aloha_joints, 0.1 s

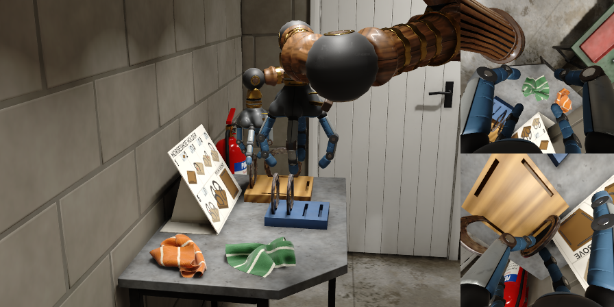R joints 66 71 -94 83 71 -83 18, 693 -519 151, 0 0 -100, 100 1 0, 17, tips 0 -18 179, 133 0 167, 0 18 179, -130 0 169. L joints 56 83 -92 137 85 -95 -12, 470 189 331, -2 2 -100, 5 100 2, 100, tips 0 60 179, 59 0 179, 0 -60 179, -59 0 179. Torso joints 489. Base. Camera 364 1432 682, 20 -94 -26, -98 -20 -3
[0.973, 1.457, -1.603, 2.387, 1.481, -1.657, -0.207, 0.51, 0.000, 0.060, 0.179, 0.059, 0.000, 0.179, 0.000, -0.060, 0.179, -0.059, 0.000, 0.179, 1.159, 1.231, -1.645, 1.453, 1.232, -1.455, 0.313, 0.09, 0.000, -0.018, 0.179, 0.133, 0.000, 0.167, 0.000, 0.018, 0.179, -0.130, 0.000, 0.169, 0.489, 0.000, 0.000, 0.000]

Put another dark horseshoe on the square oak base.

[0.973, 1.457, -1.603, 2.388, 1.480, -1.657, -0.206, 0.51, 0.000, 0.060, 0.179, 0.060, 0.000, 0.179, 0.000, -0.060, 0.179, -0.060, 0.000, 0.179, 1.168, 1.252, -1.622, 1.490, 1.248, -1.491, 0.330, 0.09, 0.000, -0.019, 0.179, 0.142, 0.000, 0.160, 0.000, 0.019, 0.178, -0.142, 0.000, 0.160, 0.489, 0.000, 0.000, 0.000]
